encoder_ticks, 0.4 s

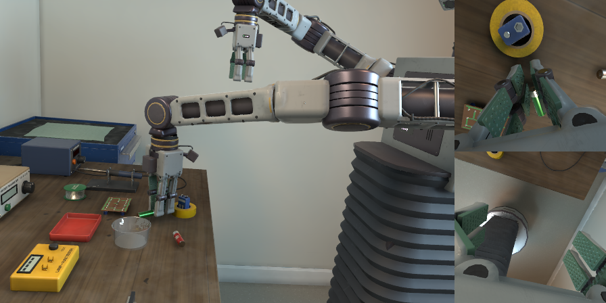R joints 124 40 -104 93 -64 97 -129, 562 -168 339, 0 0 -100, 0 -100 0, 112. L joints 89 0 -111 33 -71 78 -112, 747 42 32, -1 -1 -100, -60 80 -1, 13. Torso joints 280. Camera 695 908 389, -11 -97 -23, -99 8 10
3456,2500,867,3103,1317,3153,586,112,3066,2045,780,2422,1239,2934,778,13,280

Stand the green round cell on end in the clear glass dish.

3455,2499,867,3102,1317,3153,586,112,3097,2126,873,2433,1328,2980,805,0,280
